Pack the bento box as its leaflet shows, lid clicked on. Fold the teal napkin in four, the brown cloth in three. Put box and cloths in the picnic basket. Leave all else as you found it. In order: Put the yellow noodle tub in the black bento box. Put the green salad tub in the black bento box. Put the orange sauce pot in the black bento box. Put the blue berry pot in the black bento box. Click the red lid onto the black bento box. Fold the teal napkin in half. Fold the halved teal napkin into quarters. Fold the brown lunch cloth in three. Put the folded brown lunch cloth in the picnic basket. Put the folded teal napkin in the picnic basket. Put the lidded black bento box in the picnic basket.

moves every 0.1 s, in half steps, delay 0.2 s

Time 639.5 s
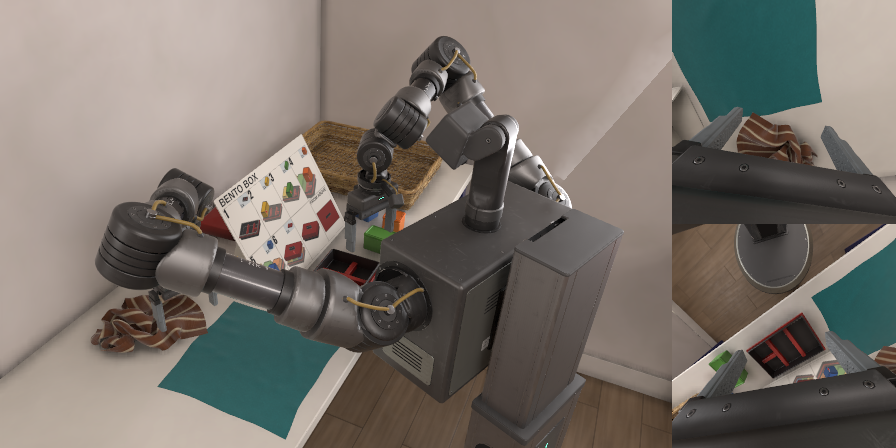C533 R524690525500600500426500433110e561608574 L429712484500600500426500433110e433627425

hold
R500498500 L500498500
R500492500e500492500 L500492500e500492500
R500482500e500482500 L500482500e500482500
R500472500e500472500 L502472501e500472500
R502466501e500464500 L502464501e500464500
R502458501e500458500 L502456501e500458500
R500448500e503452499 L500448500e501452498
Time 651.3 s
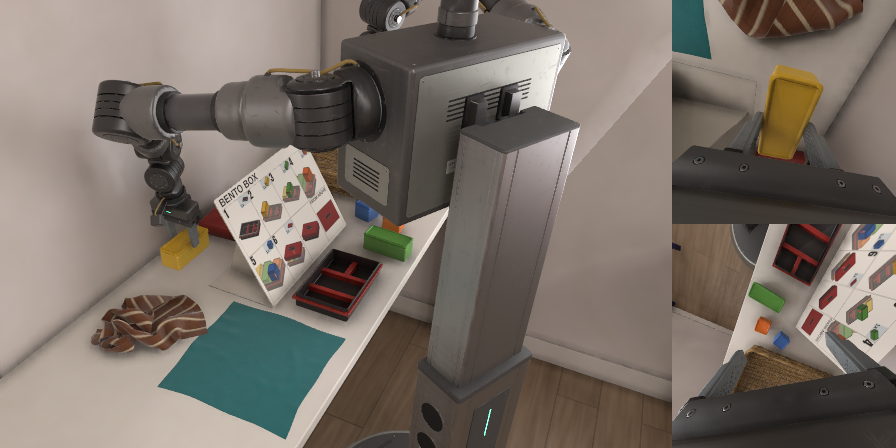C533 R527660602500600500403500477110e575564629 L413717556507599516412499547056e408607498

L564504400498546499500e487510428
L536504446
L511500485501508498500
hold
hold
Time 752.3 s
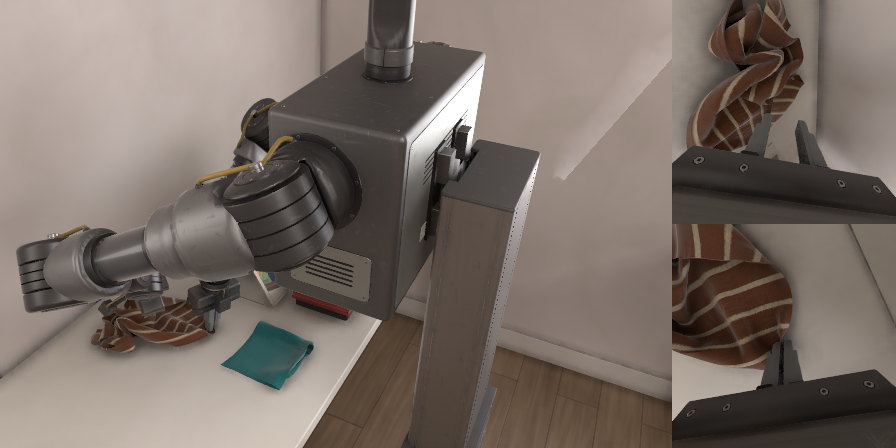C533 R433745512477597506568512573003e470635549 L400726515474571566464429561034e408637419

R505490503509480528500e541522539 L509564528
R502494501505488518500e530516525 L495546524
R501496498504492511500 L487528529502500501500
Re512506508 L481512537
R500500500501496503500 L480508539
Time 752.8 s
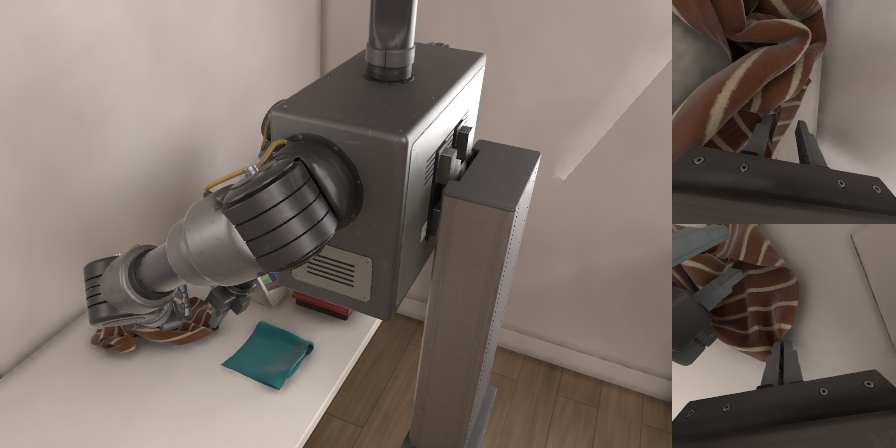C533 R435743512455589507552520583003e478639557 L402738523465562570472422556034e421650428

L482502538
L486502531
L490500517
L495500506
L500500500
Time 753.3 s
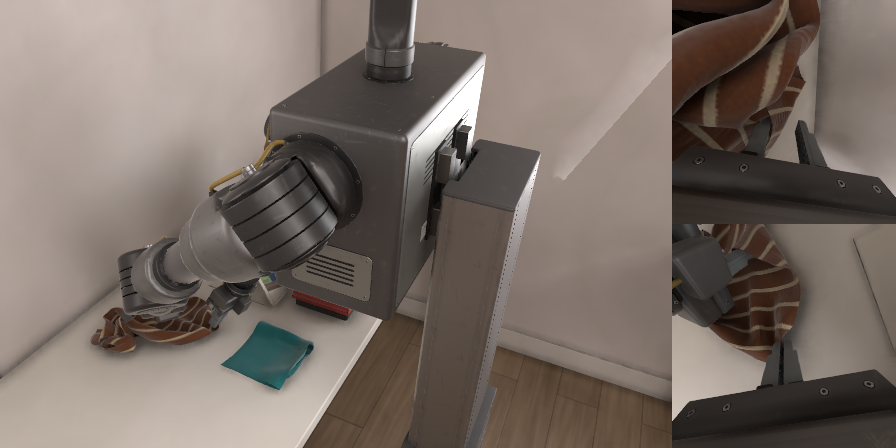C533 R435743513454588507550520584003e479640558 L397740532465562570472421555034e432653439

hold
hold
L500500500500500500466
hold
hold
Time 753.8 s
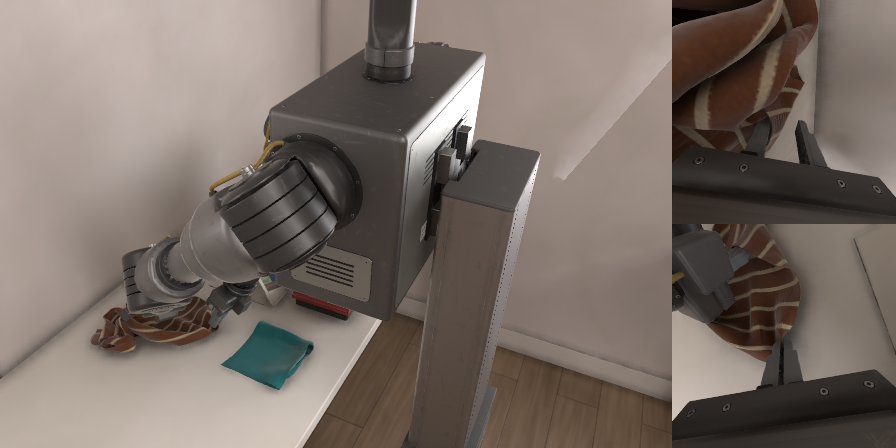C533 R435743512454588507550520584003e479640558 L397740532465562570472421555034e432653439

hold
hold
hold
R500488500501496498500 L498490495497498497500
R502470501503490493500 L496474485493496492500
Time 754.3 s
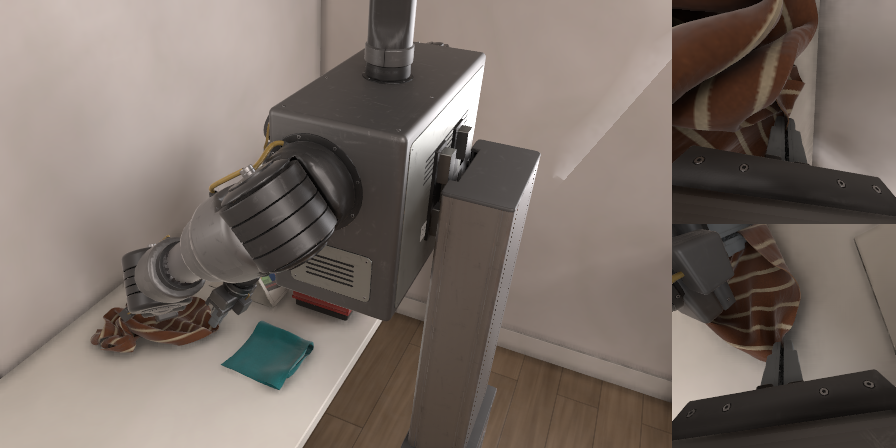C533 R434743512454588507550520584003e479640558 L397740532465562570472421555002e432653439

R503442503507478485500 L492448470486492483500
R505416504512468479500 L493424457480486476500e400414458
R505394504512458475500 L492400446474482470500
R504380506512454470500e452384509 L495388440471480467500
R500372509512448470500e454370505 L494380436469478466500
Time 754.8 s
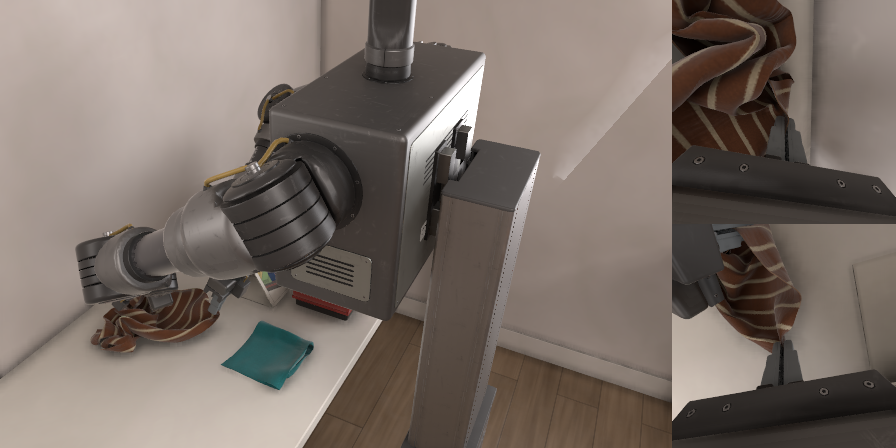C533 R435728513463593504535510593003e474627562 L396727525469574560457433561002e414638431

R498372510511446472500e461368499 L494378436469478468500
R492372512509444476500 L493378435469478472500
R488374516510442478500 L488378435472478474500
R482376520510440483500 L488380435475478478500e473408496
R475378521509438486500 L487380437477480478500e477404494
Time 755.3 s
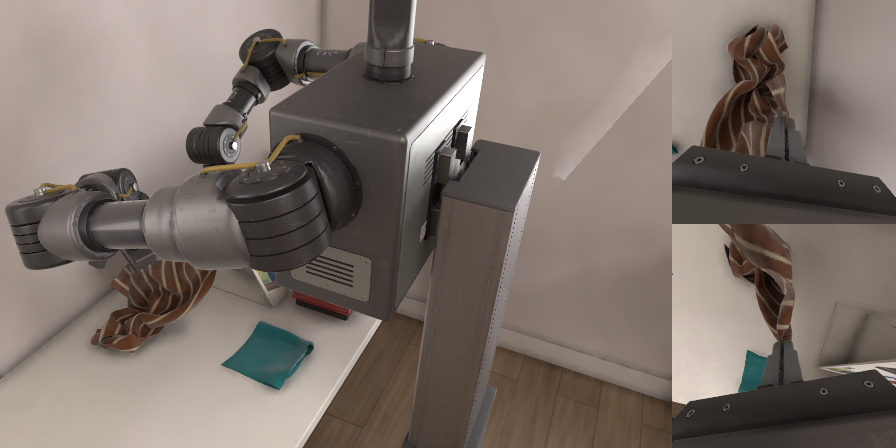C533 R434698516483598500492498600003e467597563 L394698509480591536433461563002e402616426

R468378521508436488500 L490378436478480481500e480382495
R465378523507436490500 L494376438478480481500e488358497
R459376521505436489500 L496376437479480484500e497342497
R455376521504436491500 L501376436477480483500e511338496
R452382518504438491500 L507380442479480484500e523348497
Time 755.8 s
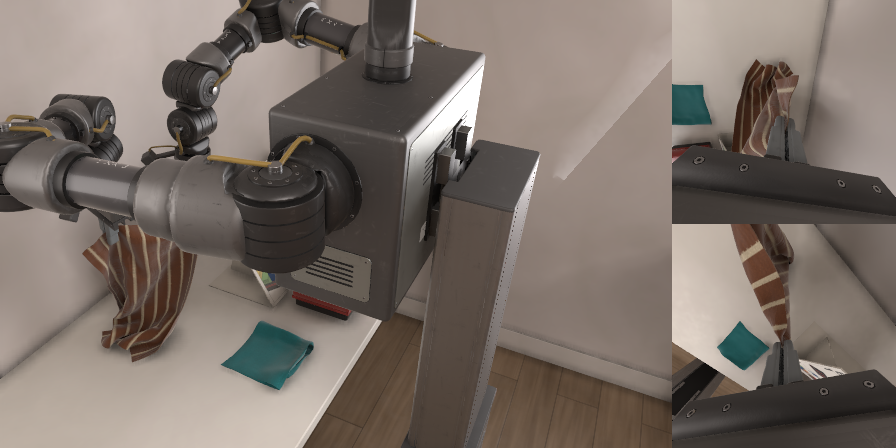C533 R426669521492600500443496582003e468572562 L391669495490598518419481556002e397587424

R451388515504440491500 L509384447478480485500e533362500
R456404510502448492500 L509402456482484487500e532394502
R464424507501460494500 L509422467484486491500e530420503
R476454504500474496500 L507452479490492493500e522446504
R488478503 L504476491
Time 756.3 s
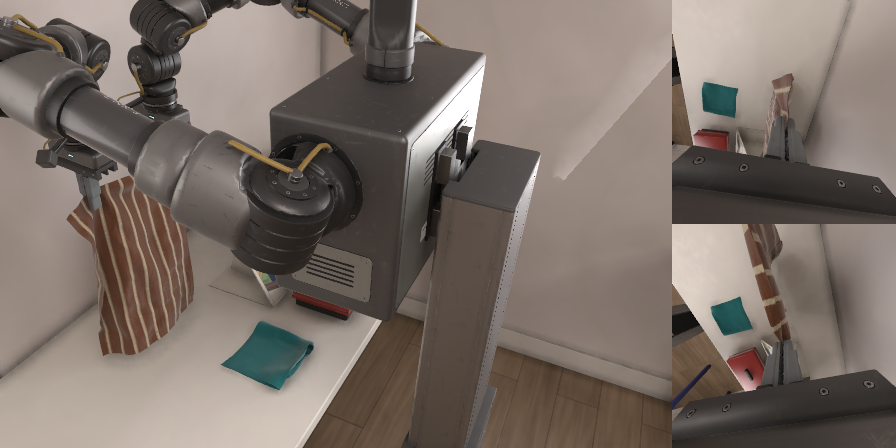C533 R417645524499600500414499551003e468556554 L393646483498600503412497547002e402561423

R498494504500496500500 L501492498
hold
L499500502500498500500
L500500500
hold
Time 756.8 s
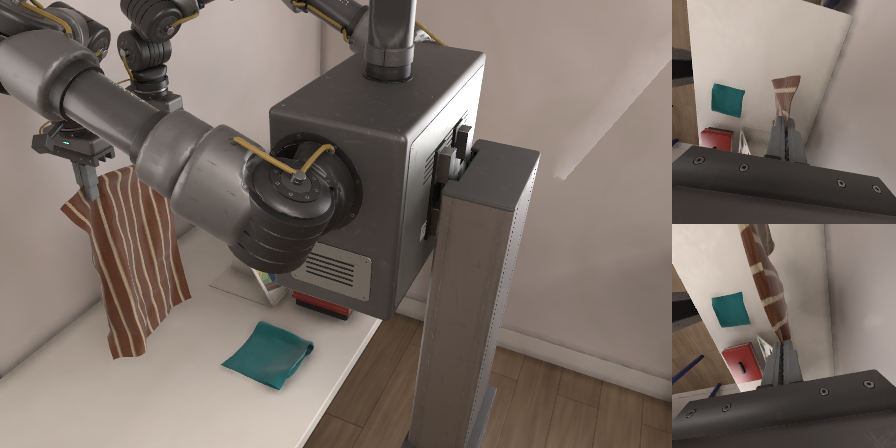C533 R414641525500600500410500544003e468552551 L394641482500600500410500544002e405554423

hold
R500500500
hold
hold
hold
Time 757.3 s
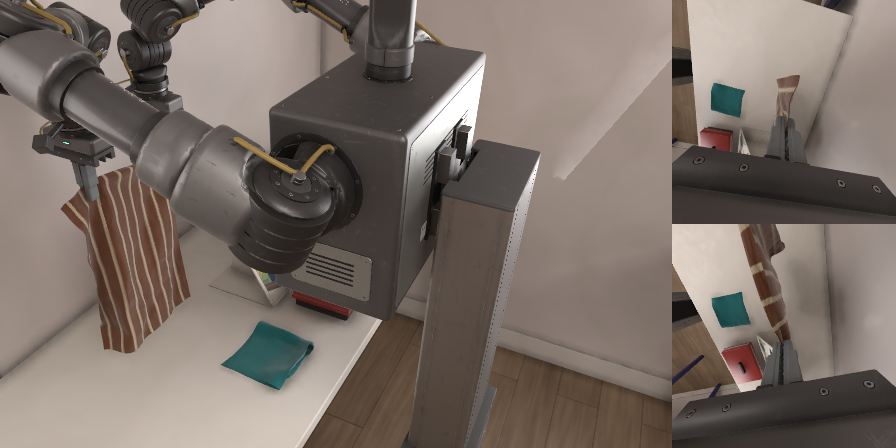C533 R414641524500600500410500544003e468552551 L394641482500600500410500544002e405554423

hold
hold
hold
hold
hold
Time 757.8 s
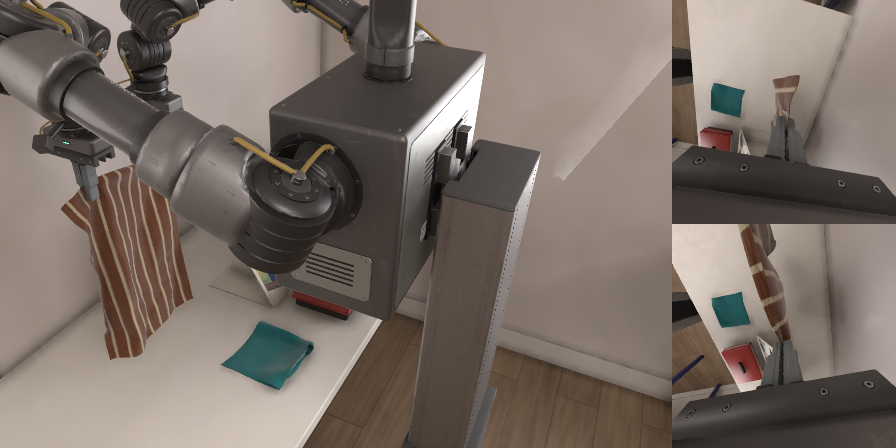C533 R414641524500600500410500544003e468552551 L394641482500600500410500544002e405554423

hold
hold
hold
hold
hold
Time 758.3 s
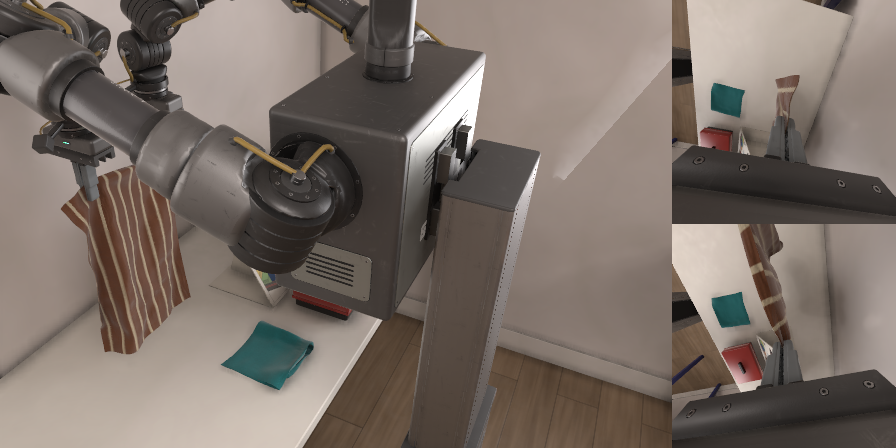C533 R414641524500600500410500544003e468552551 L394641482500600500410500544002e405554423

hold
hold
hold
hold
L501500498500500500509
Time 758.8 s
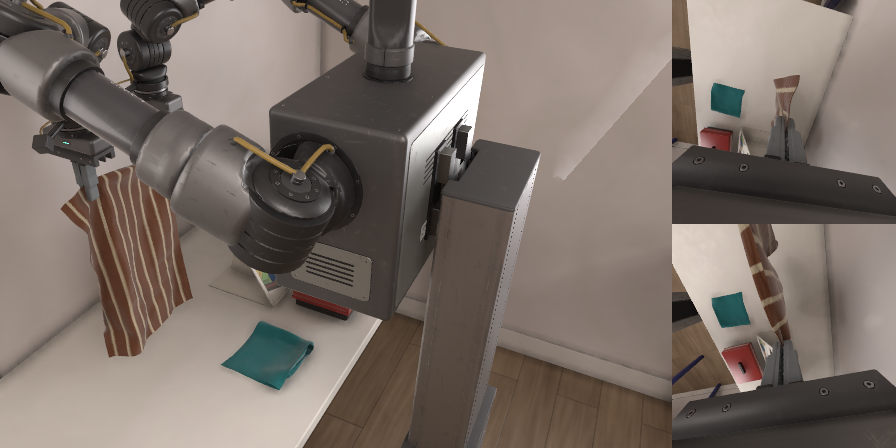C533 R414641524500600500410500544003e468552551 L394641482500600500410500544002e405554423

hold
L500498500500500500509
L500498500
L497500492
L494500484
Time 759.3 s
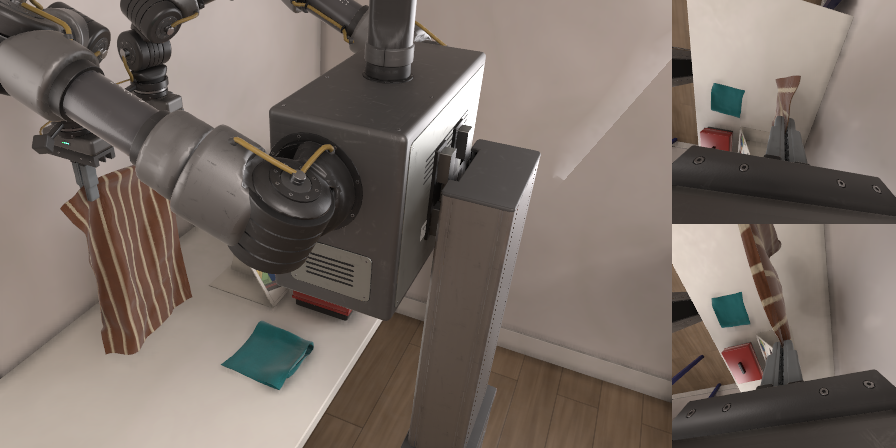C533 R414641524500600500410500544003e468552551 L394641482500600500410500544002e405554423

L490500478
L489498477
L488500474
L488500474
L489500475
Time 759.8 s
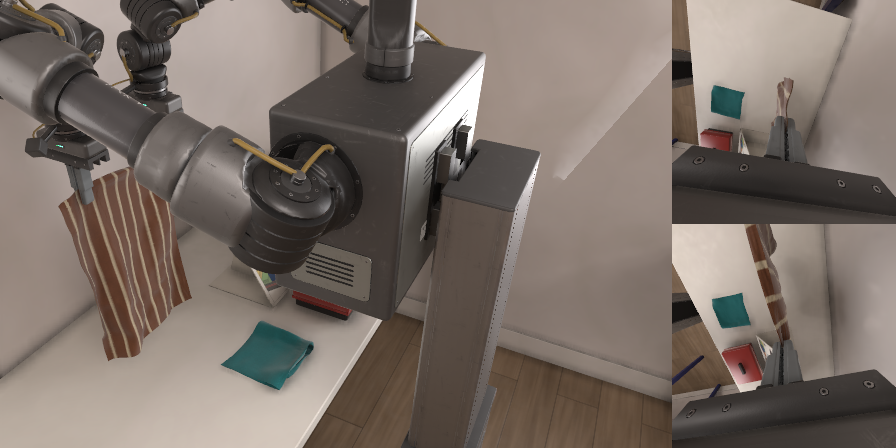C533 R414641524500600499410500544003e468552551 L392641478500600500410500544002e404554419

L489500475
L489500475
L490500478
L492500483
hold
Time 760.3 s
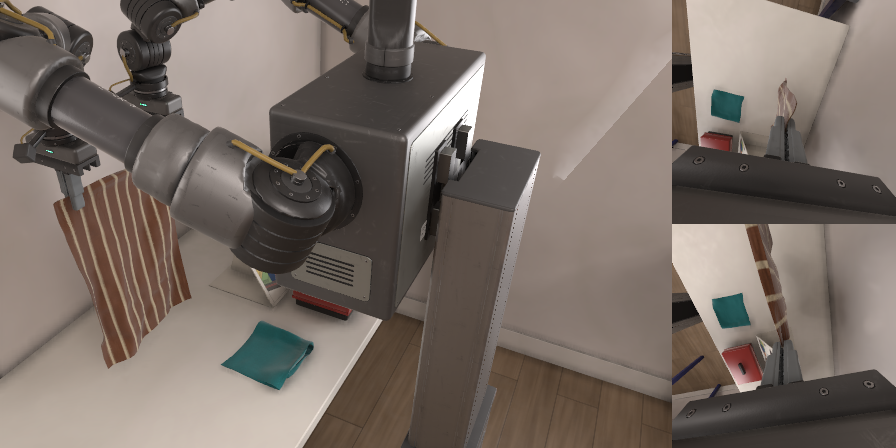C533 R414641524500600499410500544003e468552551 L390641473500600500410500544002e402554415

hold
hold
hold
hold
hold
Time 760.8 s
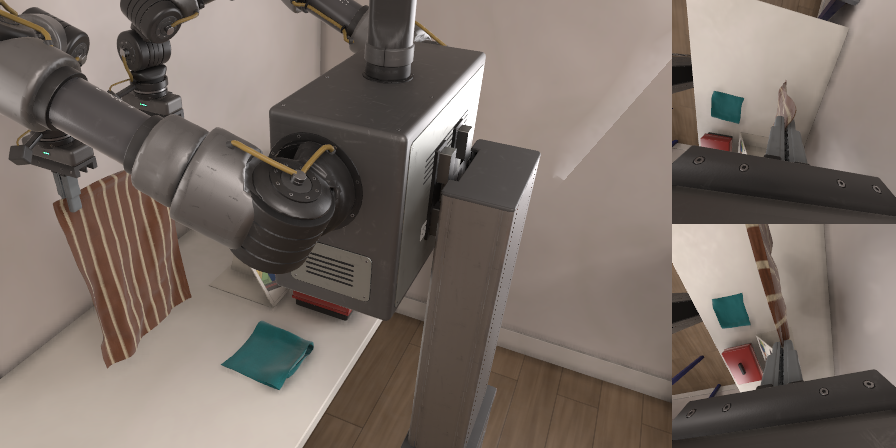C533 R414641524500600499410500544003e468552551 L389641473500600500410500544002e402554414

hold
hold
hold
hold
hold
hold
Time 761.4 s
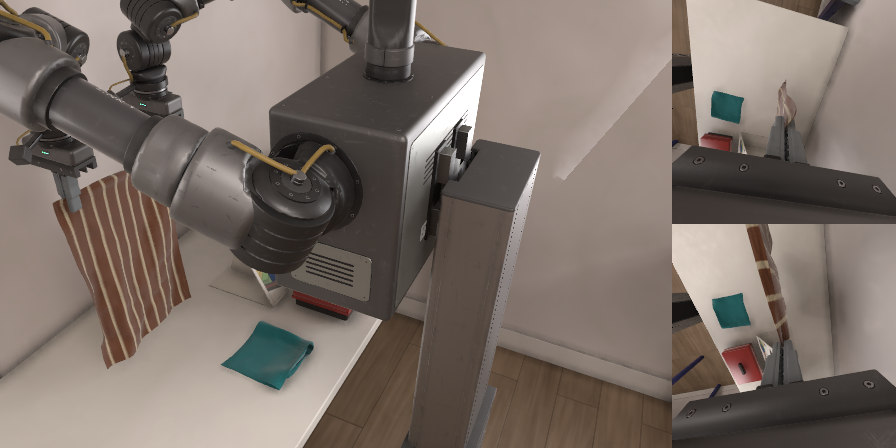C533 R414641524500600499410500544003e468552551 L389641472500600500410500544002e402554414

hold
R503504503 L500502496500500500490
R510524498 L509522495
R520546490 L521546492
R538572480 L541572484
R553586472 L557584478e484540492
R572590463 L574588468e482546487
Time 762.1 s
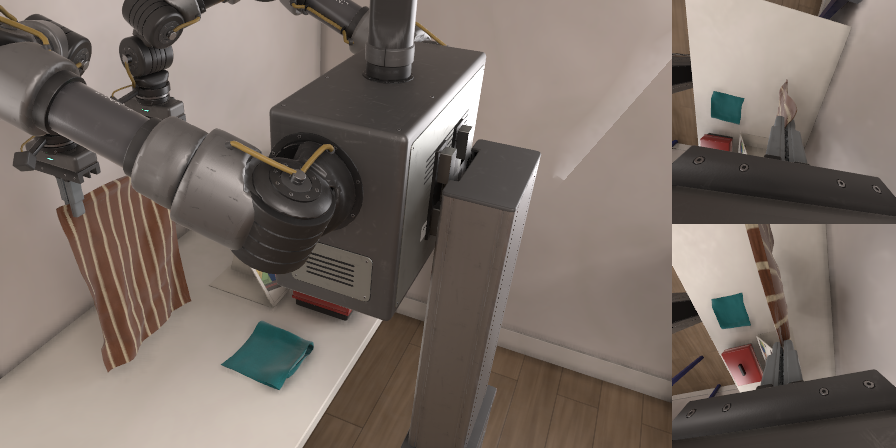C533 R416646522500600500410500544003e467556552 L392646472500600500410500544002e400559413

R581584458 L584584462e484546491
R588580457 L589582460e484552492
R588582457 L588582457e488558503
R583584459 L583582459
R578582461 L578580461
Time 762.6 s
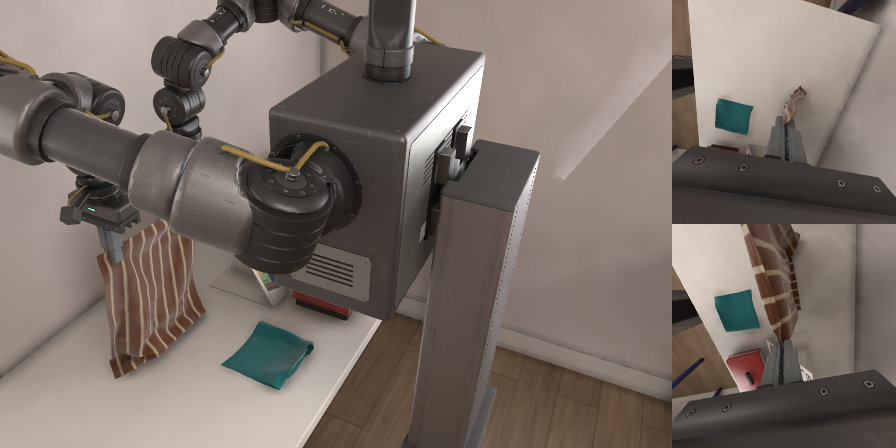C533 R434667514500600500410500544003e465569557 L410667464499600500410499544002e396570411

R565568468 L563568468
R548552478 L548554478
R509540495502500501500 L508540497499500502500
R472538513501500503500e494526493 L471538515501500503500
R432544533502500505500e496524498 L432544533502500505500
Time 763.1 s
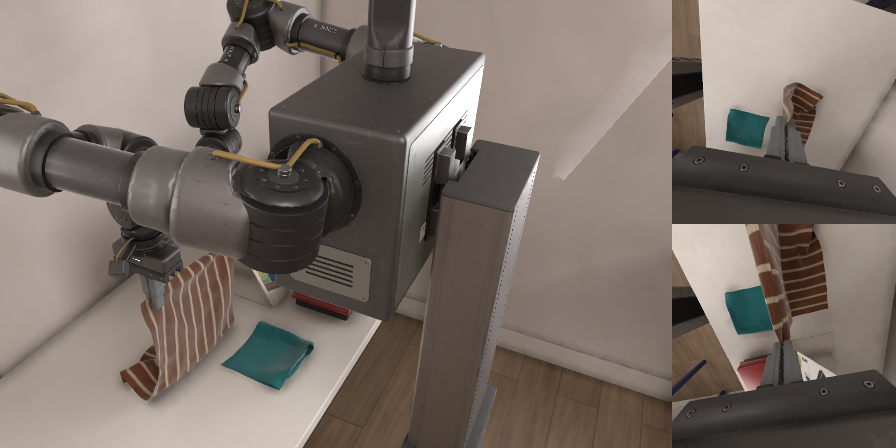C533 R449683506500600500410500544003e462582555 L425684456500600500410500544002e395583414

R411554545503500508500 L410556542504500506500
R398564550505500509500 L399562548505500509500e503540517
R400568551504498511500 L399568548506500511500
R400572549505498513500 L400570549507500514500
R406574547507498514500e495572482 L406574547507500514500
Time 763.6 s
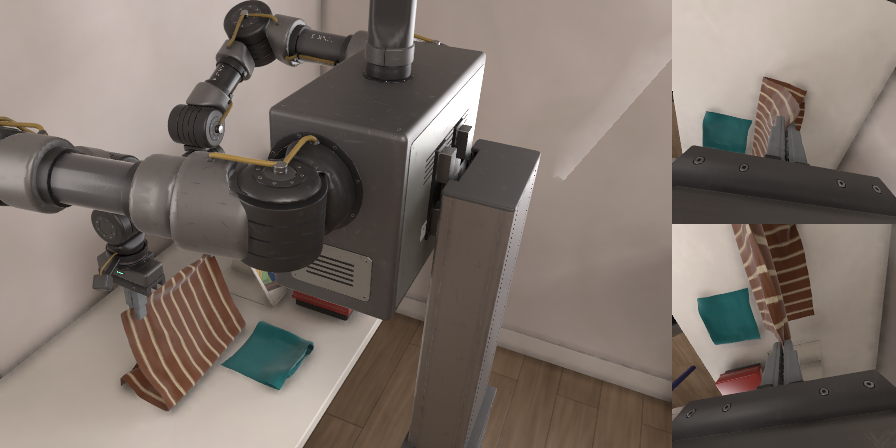C533 R434694513496600502410496544003e461588554 L410695463497600501410496544002e394590415

R407578545509500515500e494580475 L408576546509500515500e515574525
R410574542508500517500e497584472 L411576545509500515500e517576525
R424564535507500514500e499574473 L424566535508500512500
R444550525506500511500 L444550527506500511500
R483538508505500509500 L484536510505500509500
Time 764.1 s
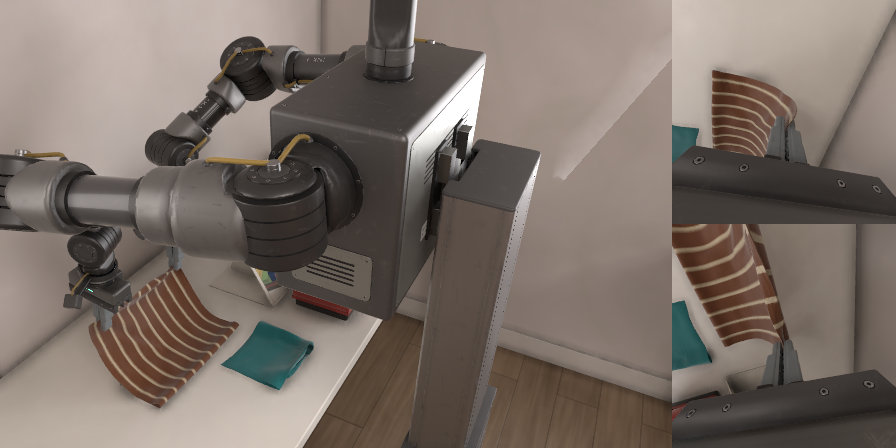C533 R412712525486599507411485543003e459605549 L387713474486599506411485543002e398606422

R520532490503500508500 L524532491503500508500
R556536473503500508500 L556534475503500508500
R573544466503500508500 L573544466505500509500
R583552459504500511500 L582554461507500510500
R583558459506500511500 L583558459506500511500e509564458
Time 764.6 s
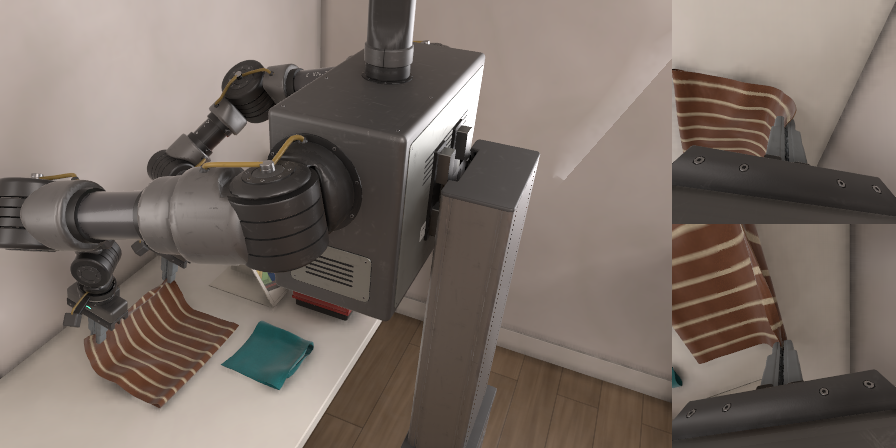C533 R409723526479597510413477543003e461615548 L385723475479597509412477543002e400614422

R583560459506500511500e532570508 L582560461506500511500e514568465
R577558463508500512500e534574503 L577556463507500514500
R564548470506500511500 L563548468506500511500e520560476
R546536477504500511500 L548536476505500509500e520554472
R526520486 L526522488e513536477
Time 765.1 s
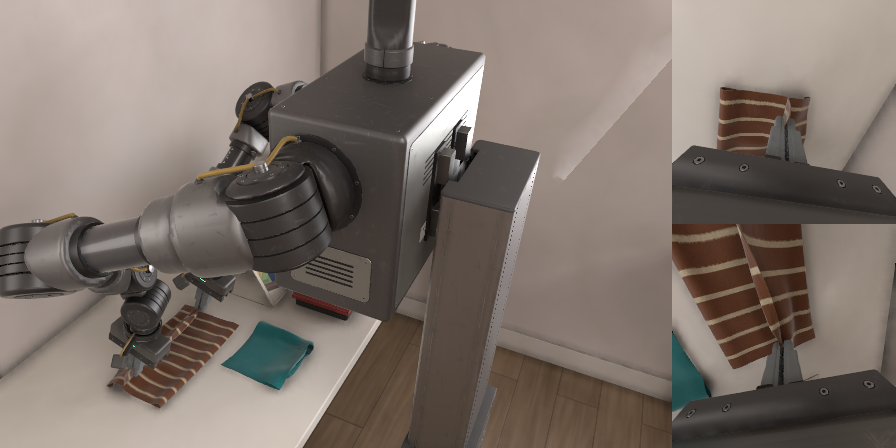C533 R429736516471595514415468542003e467629550 L404736466470594514415467541002e402628415

hold
hold
R499500502
hold
hold
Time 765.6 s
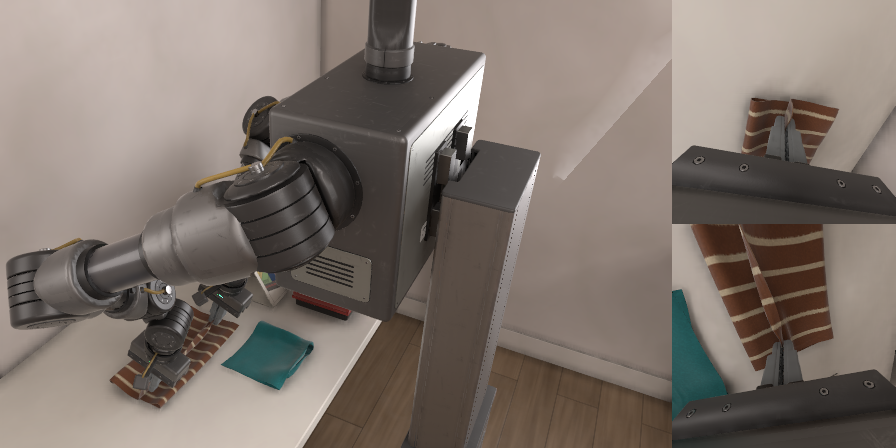C533 R435741513467593516417463541003e469634549 L411741463467593516416463540002e404635411

hold
R500500500502500501527 L501500498499500502528
hold
hold
hold
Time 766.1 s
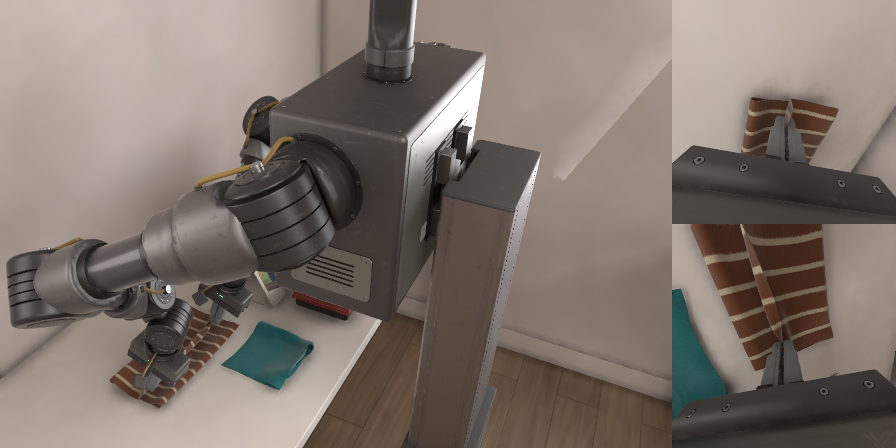C533 R435741513467593516417463541003e469634549 L411741463467593516416463541002e404635411

hold
hold
hold
hold
hold
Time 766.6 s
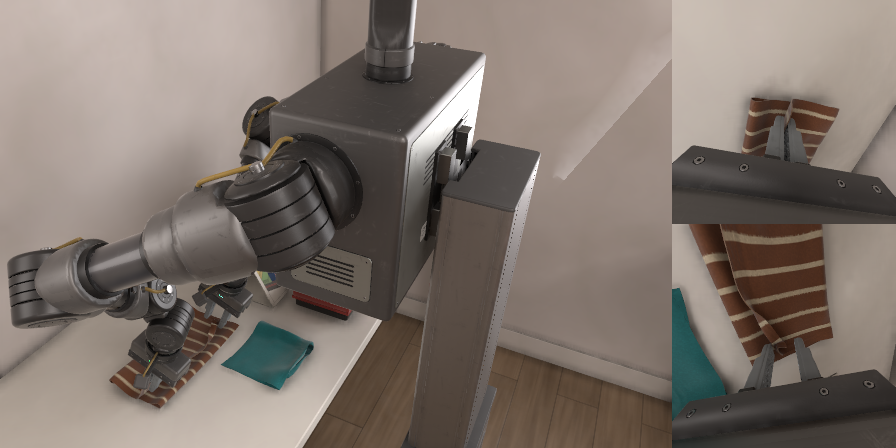C533 R435741513466593517417462541030e469634549 L411741463466593516417463541018e405635411

hold
R501498498 L502496501
R506486496 L508484497
R511470494 L513468495
R519448493 L517446492
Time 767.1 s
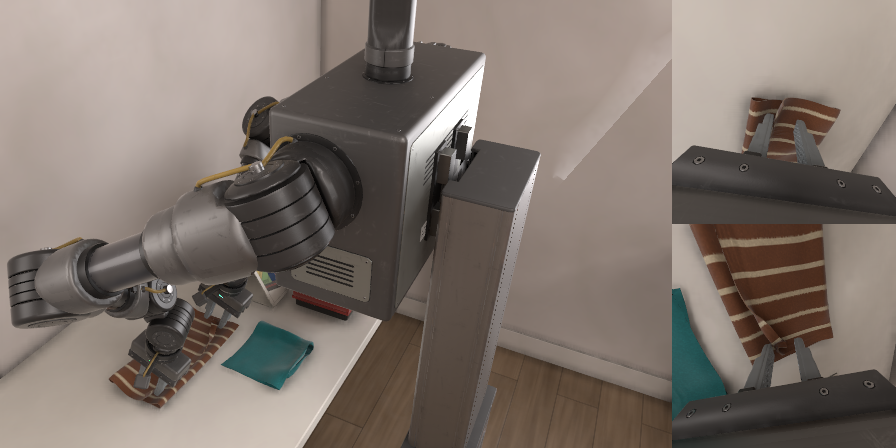C533 R435741513466593517417462541030e469634549 L411741463466593516417463541030e405635411

R527436490498502499500 L516432494500504500500
R539442487497516497500 L504440506498522495500
R552460489495534491500 L493462519493544490500e475446493
R560478490494554489500 L485484524491562487500e478446496
R559490492491566487500e490508473 L485494522489570486500e483452503
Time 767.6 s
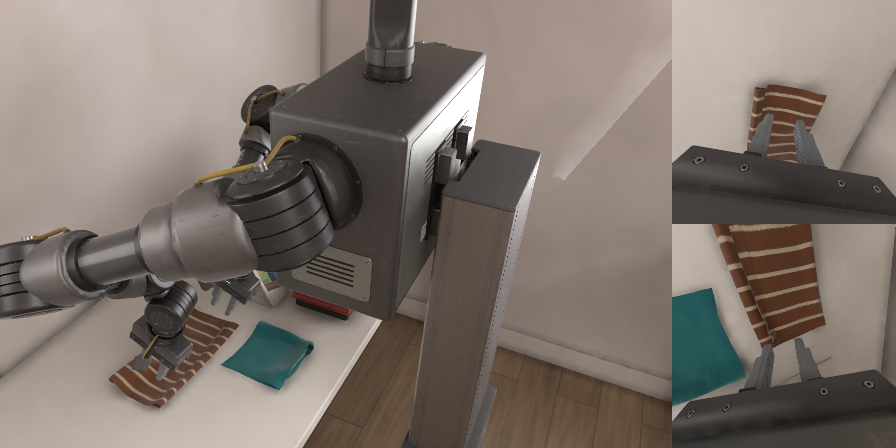C533 R443728510470594518420465549030e468629551 L413728463471594519422466552030e400627408

R559498492488570488500e481490474 L486498520486574487500
R559500492487572490500e482482483 L489496519485574489500
R561500491485572489500e494490495 L487496518484576492500e499482522
R560500488484572491500e499492506 L487498518483574494500e504488528
R558498489483572494500e509498519 L488500516482574496500e509488542
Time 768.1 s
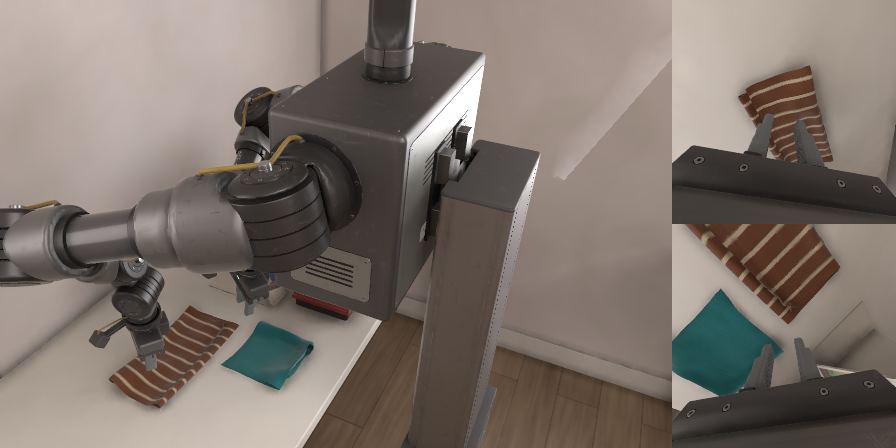C533 R457727508490598519458478588030e466629547 L410727468492598518464480591030e397617412

R557498487484572497500 L484498517483574499500e510490549
R557500487483572499500 L482498516482574501500e514500546
R554500488483570499500 L484498517484570501500e517502545
R548500487484564501500 L488498512486556502500e517500545
R541498488486556502500 L490498508489542504500e513500530
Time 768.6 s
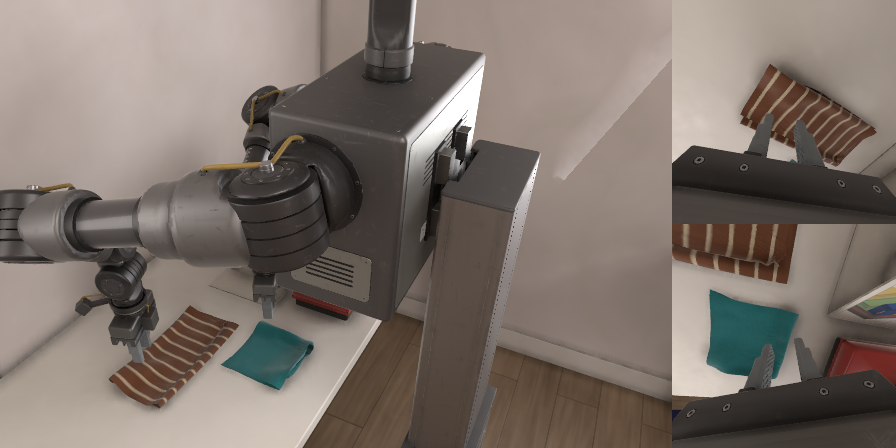C533 R471727505501600508514492599030e471631554 L406727472501600506523494597030e400617422

R529498489489540504500 L494498504494526504500e508504517
R518498495495526502500 L496500500497516503500
R508500497
hold
R500500500500500500500 L498500499500500500500
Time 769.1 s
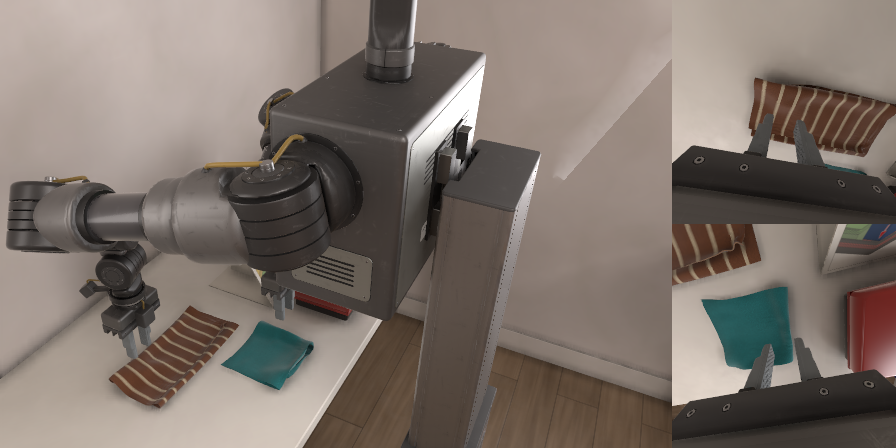C533 R477726503500600500544500590030e476634560 L405726473500600500544500590030e402617426

hold
hold
hold
R502516501500502500510 L506514496500498500520
R503534503500504500500 L511534490500496500500
R508560506500508500500 L519560482500494500500
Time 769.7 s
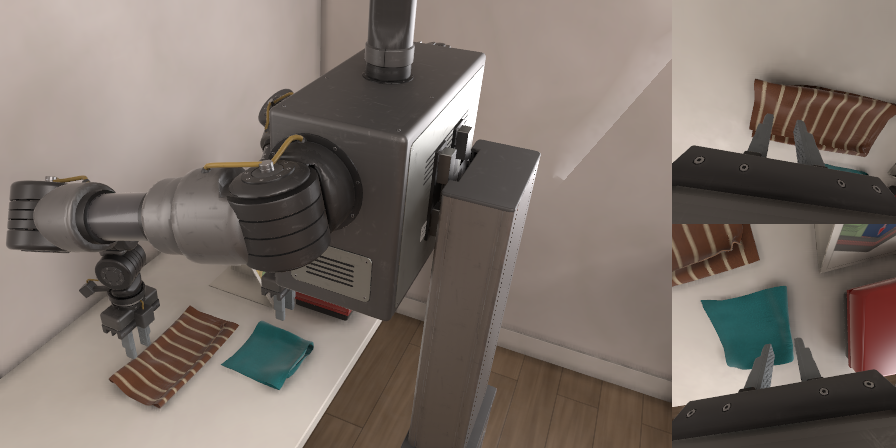C533 R477726503500600500544500590030e477634560 L404726473500600500544500590030e402617427

R507574508500510500500 L522572481500494500500
R506574505500510500500 L520574485
R503560503 L513562491500498500500e524558496
R502542501 L506544496e519546491
R500530500 L502530496e514534493
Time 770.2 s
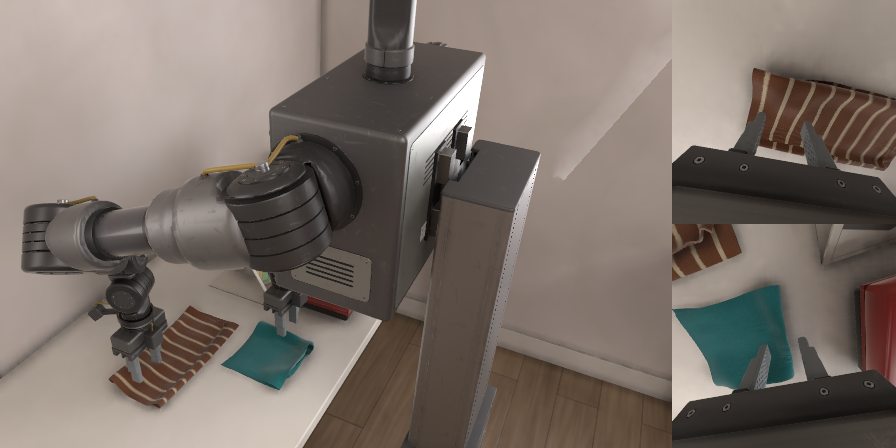C533 R478741505501600500550499587040e484644559 L408741470500600500541500591050e407629426

R498514499 L498514499
hold
hold
R500504500500500500500
hold
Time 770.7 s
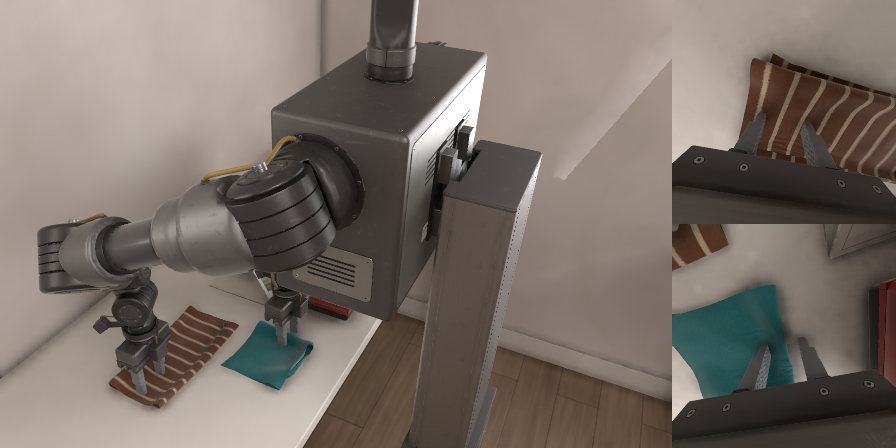C533 R478746505500600500550500587040e485646559 L409745469500600500540501592050e408633425

hold
hold
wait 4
R500504500501500498460 L500506500500500500490
L500506500500500500490
L500506500503500499490
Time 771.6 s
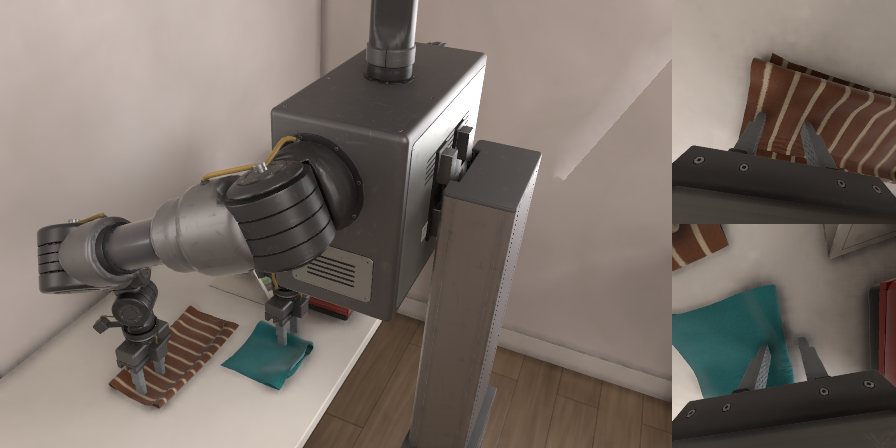C533 R478746505499600500550501586036e486646559 L409745469500600499540501592050e408633425

L500506500503500499490
L500506500501500498490
L500508500500500500490
L502508501500500500490
L502508501500500500490
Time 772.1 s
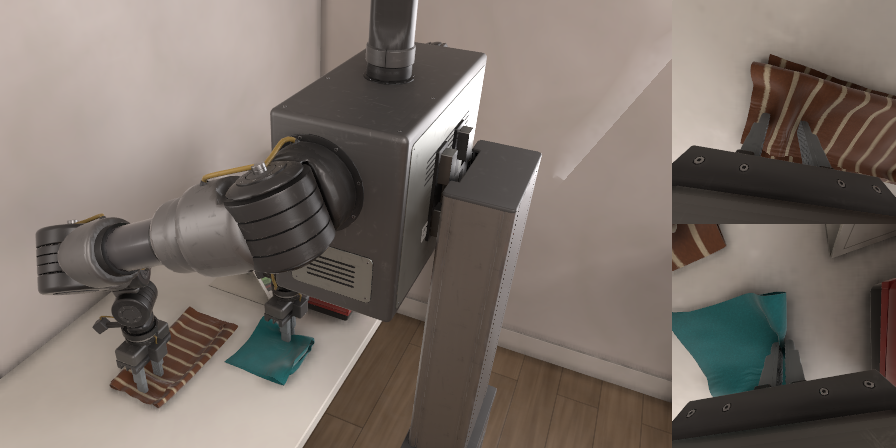C533 R478746504500600500550500587006e485646559 L409745469500600500540500592033e408633425

L502508501501500498490
L500506500501500498490
L502506501501500498490
L502508501501500498494
L502508501501500498494
